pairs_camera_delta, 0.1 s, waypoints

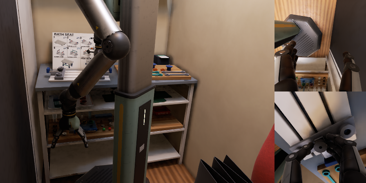R -273 -163 1635, -6 93 36, 19 -34 92, 34, tips 0 -27 145, 23 25 146, 0 25 147, -23 25 146. L -318 247 1077, -7 94 33, -95 3 -30, 126, tips 0 76 145, 23 -74 147, 0 -74 147, -23 -74 147. Base. Camera 1301, 6 -93 -35

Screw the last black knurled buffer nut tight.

R: position x=-1 y=+0 z=+0 grip=-17 thumb thumb_x=+0 thumb_y=+9 thumb_z=-3 index index_x=+0 index_y=-3 index_z=-1 middle middle_x=+0 middle_y=-4 middle_z=-2 ring ring_x=+0 ring_y=-3 ring_z=-1 | L: position x=+0 y=+0 z=+0 rotation rx=+0.2 ry=+0.4 rz=+0.1 | base forward=+0 left=+0 turn_left=+0.0
